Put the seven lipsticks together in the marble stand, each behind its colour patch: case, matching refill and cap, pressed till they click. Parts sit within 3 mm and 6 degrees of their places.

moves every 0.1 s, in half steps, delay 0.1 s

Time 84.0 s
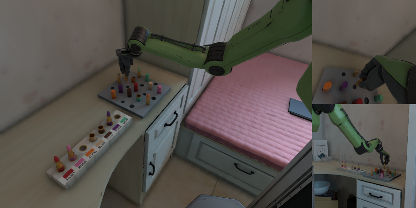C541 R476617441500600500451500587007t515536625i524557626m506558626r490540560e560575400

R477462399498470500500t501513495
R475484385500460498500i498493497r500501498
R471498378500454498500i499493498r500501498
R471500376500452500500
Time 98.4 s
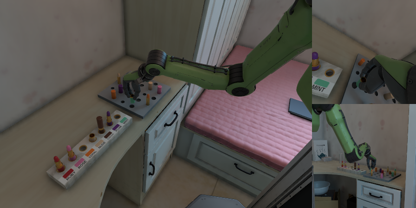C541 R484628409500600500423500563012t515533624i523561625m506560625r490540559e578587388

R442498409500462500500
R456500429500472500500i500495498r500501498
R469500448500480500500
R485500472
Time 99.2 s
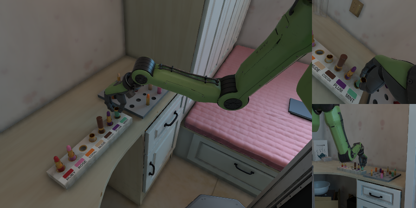C541 R472628390500600500408500540012t515533624i524560625m506560625r490543555e567589373

R500504498
R500510498
R500514500
R500514500500498500500
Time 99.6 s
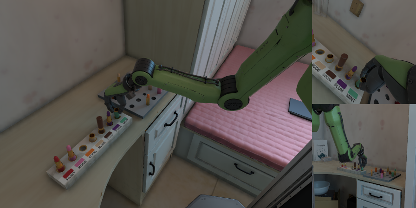C541 R472629390500600500408500540012t515533624i524560625m506560625r490543555e568589373

R500514500
R502516498
R502516498
R500514500
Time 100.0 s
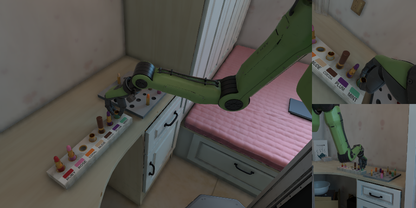C541 R472633390500600500408500539012t515533624i524560625m506560625r490543555e568589373

hold
hold
Rt500510498i499496499
Rt500511497i499495499m500495498
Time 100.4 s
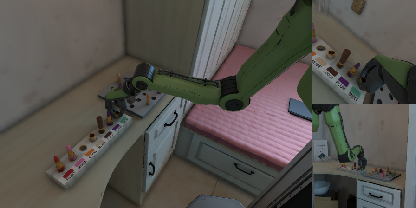C541 R472633390500600500408500539012t515533624i523560625m506560625r490543555e568590373

Rt500509498i500496499m500496499
Rt500503499i500499499m500499499
R500502500t500499500i500501500m500501500
R500500500t500498500i500503500m500502500
R500496500t500497500i500504500m500503500
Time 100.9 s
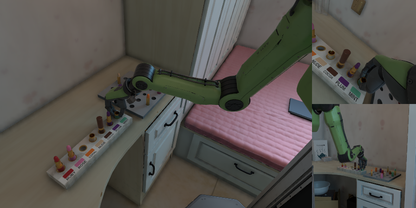C541 R472634390500600500408500539014t514532624i524560625m506561625r490543555e568590373

R502480502t500496500i500504500m500504500
R503462508500504500500i500503500m500504500r500500501
R508454533500514500500t501498500i500502500r500499505
R513456562500526500500i500502500r500499506
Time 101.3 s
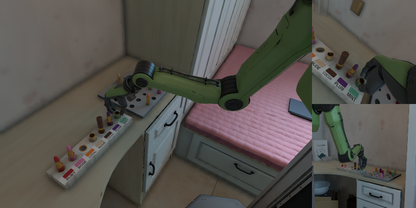C541 R473630390500600500409500541022t514528624i524565625m506565625r490543555e568589373

R520470593500538500500r500499505
R526486614500544500500t500501500r500498507
R529496624500548498500t500506499i500499500m500498500r500499504
R529498624500548498500t500502500m501499500r500499504
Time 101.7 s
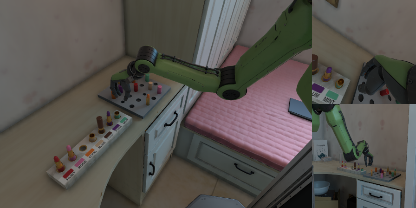C541 R476624407500600500421500561024t515527624i524567625m506566625r490541563e569586385

R531498624502548500500t500504499m500499499r500500501
R531498624502550500500t500498500m501500500
R530496626502550500500
R530496626502548500500m500500501
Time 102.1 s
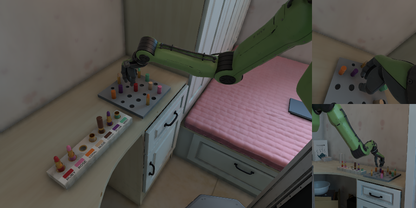C541 R482624433500600500447500585019t515531624i524565625m506565624r490540566e568580397

R531498620502544500500
R530498612502538500500
R525498587500528500500
R517498560500518498500
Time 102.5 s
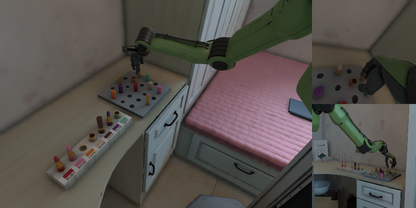C541 R487624457500600500476500597021t515529624i524565625m506565625r490540566e563572406

R511496531
R507496511502502500500
hold
hold
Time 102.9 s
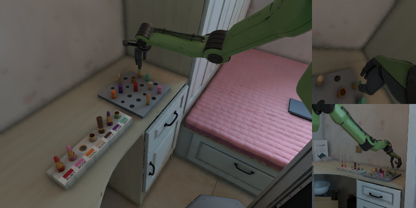C541 R489623466500600500484500599021t515529624i524565625m506565625r490540566e560568408

R498518500500494500500
R496536500500490500500t500503501i500497501m500495500
R496546498500488500500t500504501
R498540498500488500500t500504500i500495500m500494500
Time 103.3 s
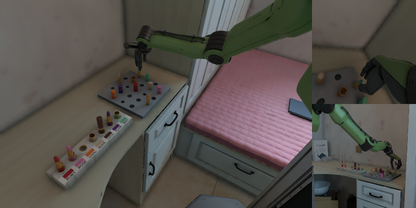C541 R489627466500600500481500598020t515529624i524565625m506564626r490540566e560569408

R500526500500492500500t500506500i500493500m500494500
R500510500t500506500i500494500m500494500
Ri500494500m500494500
Rt500503499i500498499m500498499
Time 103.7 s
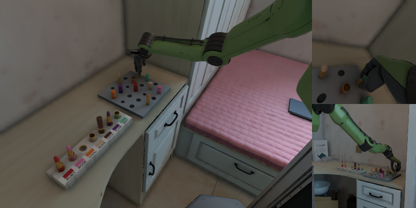C541 R489632466500600500475500597009t515534625i524558626m506557626r490540566e559570406

Rt501508497i499496498m500497498r500500499
Rt501513495i499495498m500496497r500500497
R500502500t501514495m500494497
Rr500500497
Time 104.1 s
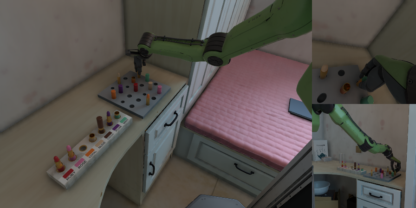C541 R489632466500600500475500597007t515535625i524557626m506556626r490540565e560570406

R500490498500502500500t501510497m499494497r500500497
R500470498500508500500i498494498
R496450485500508500500t501511497r500500497
R490440463t501509497i499495498m500495498r500501497
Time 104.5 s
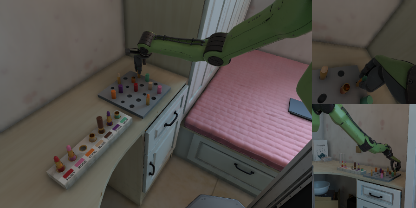C541 R489630465500600500478500597006t515535624i524557626m506556625r490540561e560570407

R484448430500492500500i499495498m500496498
R477466401500476500500t501510497m500495498r500501498
R473484382500462498500t501512496i499494498r500501498
R470496374498454498500
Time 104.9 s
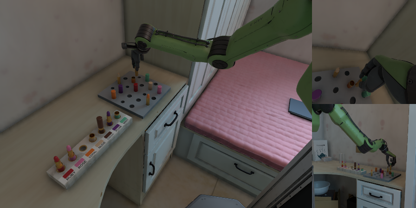C541 R486620453500600500472499596007t515535624i524557626m506556625r490541558e565573405

R468502372498450500500m500494497r500501499
R468502372500448500500i498494498r500501499
R470502372500448500500
R468502372500448500500
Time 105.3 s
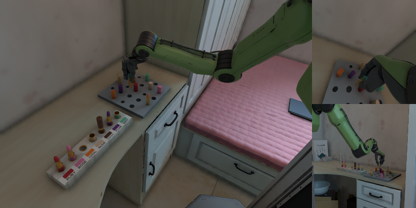C541 R481619427500600500441500581006t515535624i524557626m507556625r490543556e568581396

R468502372498450500500
R470502374498452500500
R474502390498460500500t500510497i499495498m499495498
R481500419500470502500t500509497
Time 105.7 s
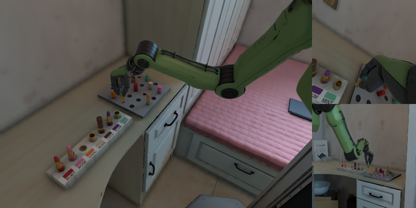C541 R475619402501600500417500555006t515535624i524557626m507556625r490543556e567587382

R487500452500482502500m499496498
R494502477t500508498
Rm500496498
Ri499496499
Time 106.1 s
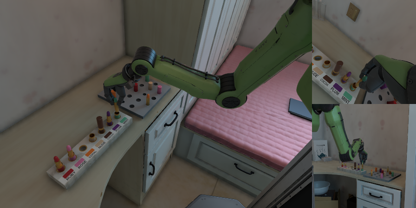C541 R472619390500600500409500542007t515535624i524557625m506556625r490543556e566589375

hold
R500502498
R500506498
R500510498500498500500
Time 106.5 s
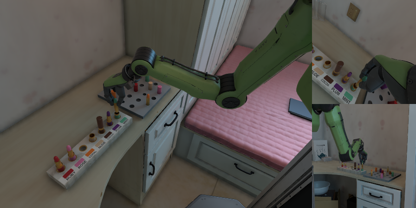C541 R472619390500600500409500542007t515535624i524557626m506556625r490543556e566589374

R500512498
R500512500
R500512500
R500510500
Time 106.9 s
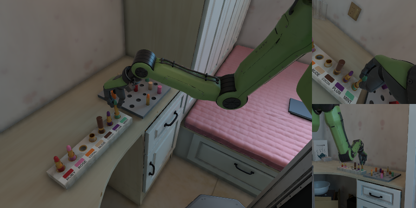C541 R472622390500600500409500541007t515535624i524557626m506556625r490543556e567589374

hold
hold
hold
R500510500t501513496i499493498m500494498r500500501
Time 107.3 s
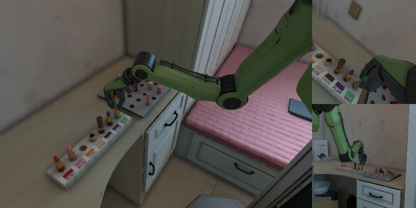C541 R472623390500600500409500541007t515535624i524557626m506556625r490543556e567589374

R502520500t501517494i498491497m500492497
R502526500500498498500t501518494m499492496
R502524500m499491496
R502522500r500500499
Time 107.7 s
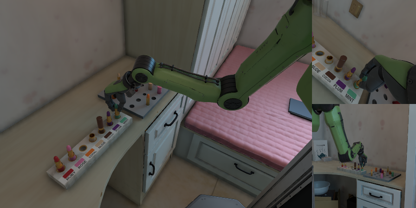C541 R472627390500600500409500540006t515536624i524557626m506556625r490543557e567589373

R504522498
R504528498t502520493i498490496m500491496
R504532498500498498500t502522492i498489496m500490495
Rt503524490i498488495m500488494
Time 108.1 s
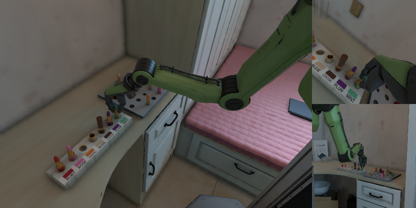C541 R472628390499600500408499540005t515536624i524556625m506556625r490543556e568589373

R506528499498500496500
hold
hold
R504516496t501519493i497492497m498491496
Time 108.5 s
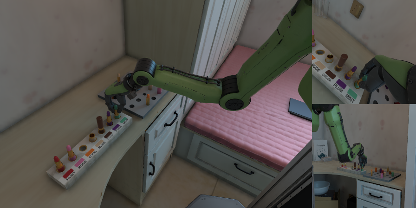C541 R472628390498600501408498539005t516536624i525556625m507556625r490543556e568589373

R504506496498502496500t500506498i499497499m499497499
R502504498t500499500i500501500m500501500
R502500498t501498500i501502500m501502500
R504480498500502498500t501497500i500503500m501503500
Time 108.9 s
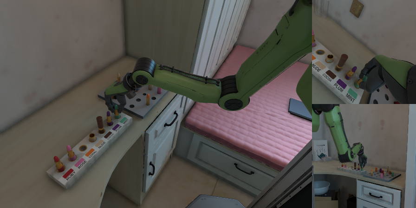C541 R472628390500600500408500540008t515534624i525557625m507557625r490543556e568590373

R504460502500504500500t501496500i500504500m501504500
R504454521500510500500t500494500i500507500m500507500r500498504
R507464543500520500500t500497500i499505500r500497506
R513478582500532500500t499499500r500497507
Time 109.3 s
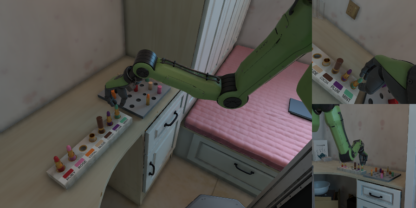C541 R473621392500600500411500545019t516529624i525563625m507563625r490541558e568589375

R518490613500544500500t500498500i499502500m499503500r500499506
R522496631500550498500
R523500637500552498500t500498500r500501503
R523498639502554500500i500501500
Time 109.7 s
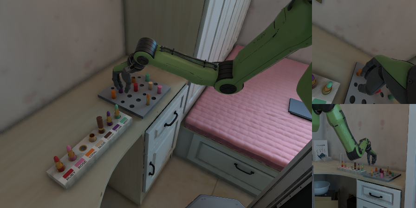C541 R477619415500600500429501570024t515527624i524566625m506567625r490540565e567584388

R525498640502552500500
R525502638502550500500
R524508629502544500500
R519516599502530500500
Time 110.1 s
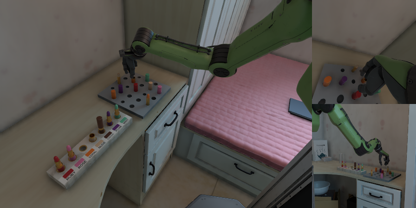C541 R481620443500600500459501591025t515527624i524567625m506567625r490540566e564576400

R513522564502514500500
R509516529
hold
R502498500
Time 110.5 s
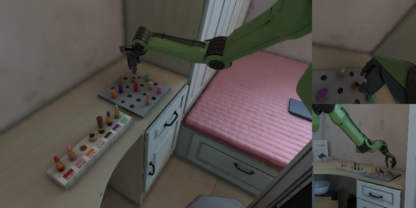C541 R483623455500600500468500595025t515527624i524567625m506567625r490540566e561572404

R500498500500500500500
R500500500
R500504500
R500524500500494500500
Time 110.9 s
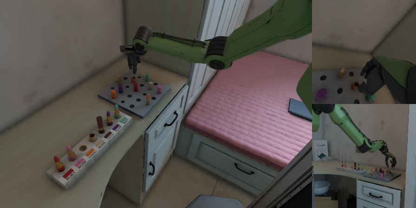C541 R483623455500600500468500595025t515527624i524567625m506567625r490540566e561572404

R498546498500488500500t500504500i500496500m500496500
R498560498500486500500i500495500m500495500
R498558500500486500500t500504500i500495500m500495500
R500536500t500504500i500495500m500495500
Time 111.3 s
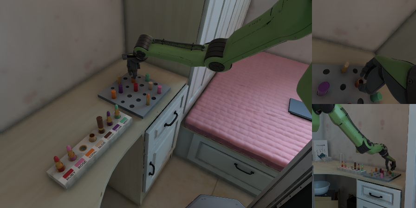C541 R483633455500600500461500592018t515530624i524563625m506563625r490540566e560573403

R500514500i500495500m500495500
Rt500499500i500495500m501500500
Rt500503499i499499499m500499499
Rt500508498i499498499m500497499r500500498
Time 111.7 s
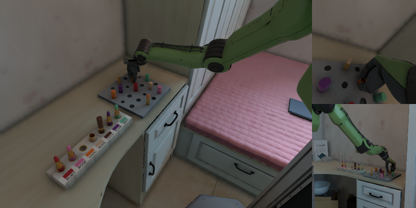C541 R483636455500600500459500591015t515530625i524559626m507561625r490540566e559573402

Rt501513496i499497498m499495498r500500497
R500498498t501509498
R500478498500504500500i499496499r500500497
R498450498500510500500i499495499r500500497
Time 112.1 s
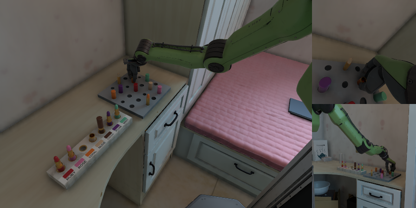C541 R483636455500600500459500591012t515532624i524560625m506560625r490540563e560573402

R493416487500512500500
R489396469500510500500r500500497
R481406439500496500500t501510497m500495498
R471432412500478500500t501511497i499495498r500501497
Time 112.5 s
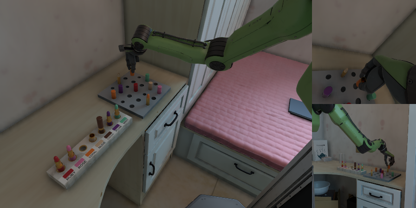C541 R481618450500600500465500594012t515532624i524559625m506560625r490541560e561573404

R462466387498462498500t501512496i499494498m500494498
R456486372498450498500r500501498
R452498366500446500500r500501498
R452500366500446502500
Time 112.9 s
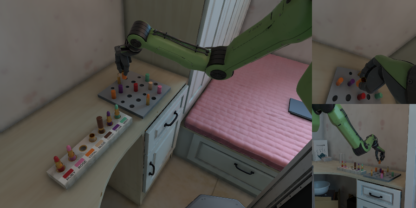C541 R474611427501600500440500580012t515533624i524559625m506560625r490542557e561577397

R455502364500446500500
R455502364500446500500t500510497i498495498r500501500
R453502364498448500500t500509498m500495498
R453500364498450500500t500507498i499496499
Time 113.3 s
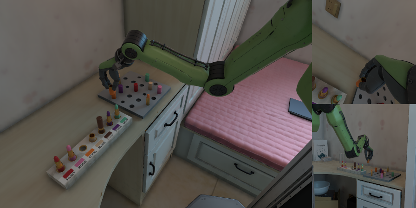C541 R465612400500600501414500551012t515533624i524559625m506560625r490543556e558583382

R455500364498452500500t501509498
R454500366500452502500t501511497i499495499m500494498
R456506366500452500500t501508498i499496499m500495498
R458516371500456500500t501509498
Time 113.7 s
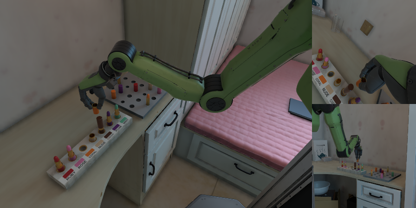C541 R456612373500600500402500519012t515532624i524559626m506560626r490543556e551584365

R464544391498464500500t501510497i499495498m500494497
R473568417498476500500t501512497i499494498
R485574450500486502500t501512496
R494562477500496502500
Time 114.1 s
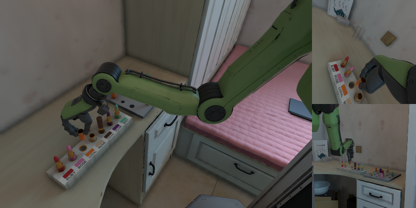C541 R449622353501600500400501496012t515532624i524559625m506560625r490543556e545582352

R501536494
R502512498t500510497i499495498
R502502500t500508498i499496499m500495498
R500500500500500500500
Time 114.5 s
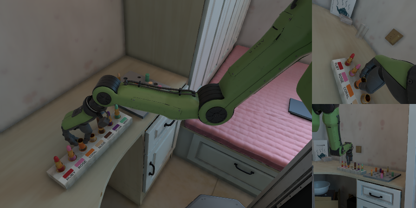C541 R449628351500600500400500495012t515533624i524559625m506560625r490543556e546582351

R500500500
hold
R500504500
R500508500
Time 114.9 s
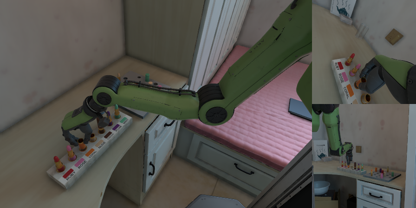C541 R449628351500600500400500495012t515532624i524559626m507560625r490543556e546582351

R500510500
R502512500
R502516500
R502518500
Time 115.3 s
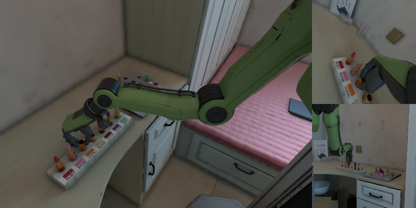C541 R449631351500600500400500495012t515532624i524559626m507560625r490543556e546582351

R500514500
R500512500
R500508500
hold
